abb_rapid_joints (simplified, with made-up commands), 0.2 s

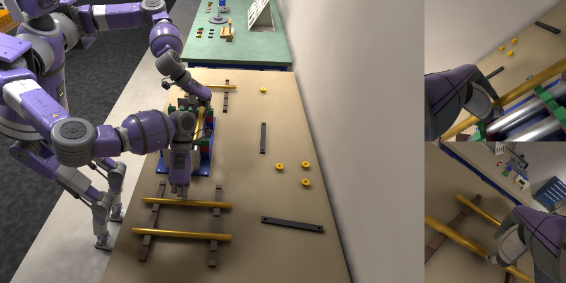R joints 97 39 -87 81 50 -105 131, 553 -305 81, 0 0 -100, 0 -100 0, 18, tips 15 24 124, 15 70 125, 6 44 74, -10 40 66. L joints 118 20 -106 96 54 -70 87, 567 0 159, 0 1 -100, -100 0 0, 6, tips 15 -31 125, 16 -59 126, 7 -45 63, -10 -42 56. Torso joints 446. Base. Camera 680 -818 784, -6 73 -68, 100 9 0
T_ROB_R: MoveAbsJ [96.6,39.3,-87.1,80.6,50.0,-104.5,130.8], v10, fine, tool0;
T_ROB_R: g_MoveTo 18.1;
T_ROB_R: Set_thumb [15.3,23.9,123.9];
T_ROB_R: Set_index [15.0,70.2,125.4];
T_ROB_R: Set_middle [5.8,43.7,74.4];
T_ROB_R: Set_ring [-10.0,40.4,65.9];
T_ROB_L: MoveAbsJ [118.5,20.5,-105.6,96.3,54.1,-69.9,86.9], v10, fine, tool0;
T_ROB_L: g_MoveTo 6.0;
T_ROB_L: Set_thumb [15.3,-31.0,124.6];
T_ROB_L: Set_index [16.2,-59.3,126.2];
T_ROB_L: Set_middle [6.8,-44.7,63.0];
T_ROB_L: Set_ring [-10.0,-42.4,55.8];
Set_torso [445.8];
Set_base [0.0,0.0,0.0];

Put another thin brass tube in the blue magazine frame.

T_ROB_R: MoveAbsJ [94.3,38.3,-87.4,78.4,48.5,-102.1,131.3], v150, fine, tool0;
T_ROB_R: g_MoveTo 17.8;
T_ROB_R: Set_thumb [15.4,23.8,123.9];
T_ROB_R: Set_index [14.5,70.1,125.1];
T_ROB_R: Set_middle [5.7,43.9,74.7];
T_ROB_R: Set_ring [-9.9,40.4,66.4];
T_ROB_L: MoveAbsJ [116.4,19.6,-106.4,95.1,51.9,-69.8,88.3], v100, fine, tool0;
T_ROB_L: g_MoveTo 0.0;
T_ROB_L: Set_thumb [17.1,-48.1,119.5];
T_ROB_L: Set_index [18.7,-41.9,120.0];
T_ROB_L: Set_middle [6.8,-44.7,62.9];
T_ROB_L: Set_ring [-9.9,-42.5,55.7];
Set_base [0.2,0.0,0.0];
